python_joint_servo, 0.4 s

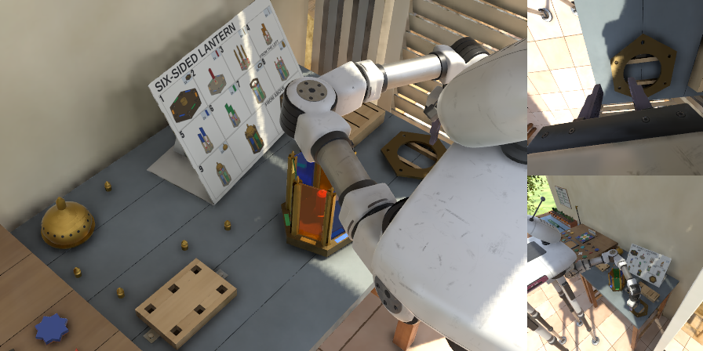R joints 23 96 93 97 84 87 148, 404 -502 104, -1 1 -100, 100 3 -1, 44. Torso joints 629. Base. Camera 74 600 1123, 41 -56 -72, -80 -60 1
arm.servo_j([0.408, 1.674, 1.615, 1.691, 1.465, 1.516, 2.592])
arm.gripper.move(0.044)
torso.move(0.629)
base.move(0.000, 0.000, 0.000)

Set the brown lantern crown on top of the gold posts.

arm.servo_j([0.443, 1.597, 1.694, 1.637, 1.552, 1.440, 2.711])
